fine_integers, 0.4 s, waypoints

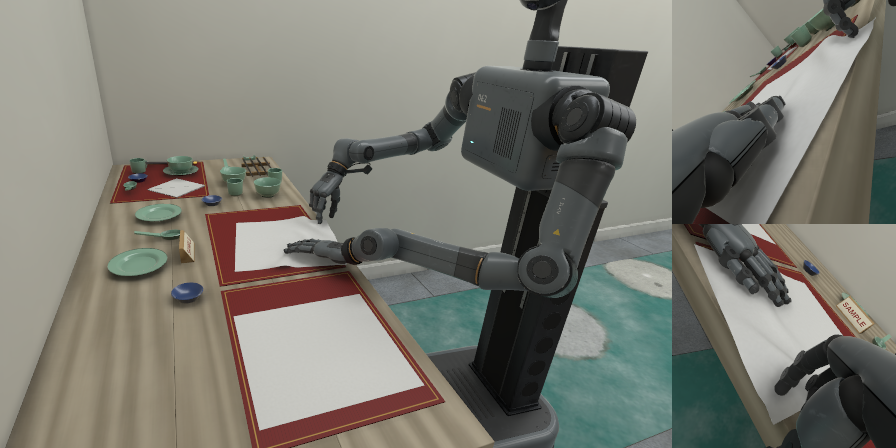R 457 -297 794, 6 4 -100, 82 57 7, 31, tips 17 15 124, 27 81 125, 6 44 75, -13 40 67. L 526 -63 737, 23 -26 -94, -62 70 -35, 29, tips 58 -103 74, 33 -143 96, 6 -154 101, -22 -144 97. Base. Camera 760 849 1319, -26 -87 -42, -96 26 5
45730,-29734,79384,14348,27538,996,3125,1693,1459,12371,2663,8077,12499,560,4391,7516,-1308,4012,6712,52572,-6341,73719,-10548,27792,-4959,2851,5791,-10318,7365,3332,-14273,9636,560,-15365,10091,-2184,-14375,9667,0,0,0

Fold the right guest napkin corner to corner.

44897,-29254,78750,13649,26127,4623,2415,1694,1874,12371,2663,7577,12499,560,4315,7466,-1310,4013,6722,52054,-6158,73503,-10218,28018,-4878,2637,5800,-10316,7362,3334,-14183,9726,560,-15061,10449,-2231,-14420,9727,0,0,3
